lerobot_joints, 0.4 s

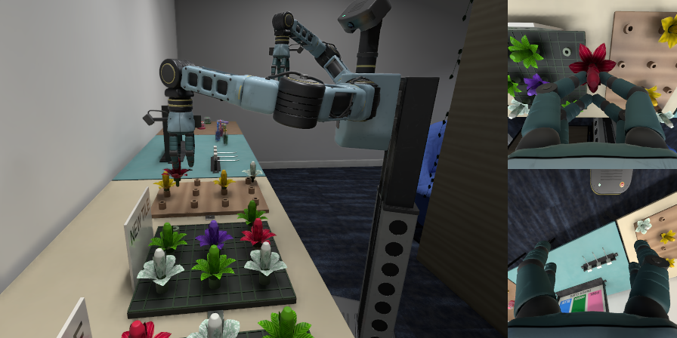R joints 141 48 -102 100 129 -110 -34, 382 -199 392, 0 0 -100, 0 100 0, 112, tips 19 -66 131, 19 66 131, -19 66 131, -19 -66 131. L joints 92 68 -82 83 -91 100 -51, 497 434 175, 0 0 -100, 42 -91 0, 11, tips 18 14 130, 19 -13 130, -19 -6 128, -19 7 128. Torso joints 768. Base. Camera 115 1070 388, 27 -91 -30, -96 -29 2
{"right_j1.pos": 141.2, "right_j2.pos": 47.5, "right_j3.pos": -101.6, "right_j4.pos": 99.8, "right_j5.pos": 129.1, "right_j6.pos": -109.9, "right_j7.pos": -34.2, "right_grip.pos": 100, "right_thumb_x.pos": 18.6, "right_thumb_y.pos": -65.9, "right_thumb_z.pos": 131.1, "right_index_x.pos": 18.6, "right_index_y.pos": 65.7, "right_index_z.pos": 131.2, "right_middle_x.pos": -18.6, "right_middle_y.pos": 65.7, "right_middle_z.pos": 131.2, "right_ring_x.pos": -18.6, "right_ring_y.pos": -65.7, "right_ring_z.pos": 131.2, "left_j1.pos": 91.7, "left_j2.pos": 68.4, "left_j3.pos": -81.6, "left_j4.pos": 82.9, "left_j5.pos": -90.6, "left_j6.pos": 99.8, "left_j7.pos": -50.6, "left_grip.pos": 10, "left_thumb_x.pos": 18.1, "left_thumb_y.pos": 14.4, "left_thumb_z.pos": 130.4, "left_index_x.pos": 18.6, "left_index_y.pos": -12.7, "left_index_z.pos": 130.4, "left_middle_x.pos": -18.6, "left_middle_y.pos": -6.1, "left_middle_z.pos": 128.0, "left_ring_x.pos": -18.6, "left_ring_y.pos": 6.6, "left_ring_z.pos": 127.9, "t1.pos": 768.4, "forward.pos": 0.0, "left.pos": 0.0, "turn_left.pos": 0.0}

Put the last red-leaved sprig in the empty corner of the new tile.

{"right_j1.pos": 141.1, "right_j2.pos": 47.5, "right_j3.pos": -101.7, "right_j4.pos": 99.7, "right_j5.pos": 129.0, "right_j6.pos": -109.9, "right_j7.pos": -34.3, "right_grip.pos": 100, "right_thumb_x.pos": 18.6, "right_thumb_y.pos": -65.8, "right_thumb_z.pos": 131.2, "right_index_x.pos": 18.6, "right_index_y.pos": 65.7, "right_index_z.pos": 131.2, "right_middle_x.pos": -18.6, "right_middle_y.pos": 65.7, "right_middle_z.pos": 131.2, "right_ring_x.pos": -18.6, "right_ring_y.pos": -65.7, "right_ring_z.pos": 131.2, "left_j1.pos": 84.6, "left_j2.pos": 75.6, "left_j3.pos": -83.5, "left_j4.pos": 80.2, "left_j5.pos": -91.8, "left_j6.pos": 91.0, "left_j7.pos": -60.5, "left_grip.pos": 0, "left_thumb_x.pos": 18.1, "left_thumb_y.pos": 7.0, "left_thumb_z.pos": 127.9, "left_index_x.pos": 18.6, "left_index_y.pos": -1.2, "left_index_z.pos": 125.5, "left_middle_x.pos": -18.6, "left_middle_y.pos": -1.6, "left_middle_z.pos": 126.1, "left_ring_x.pos": -18.6, "left_ring_y.pos": 2.0, "left_ring_z.pos": 125.5, "t1.pos": 768.4, "forward.pos": 0.0, "left.pos": 0.0, "turn_left.pos": 0.0}
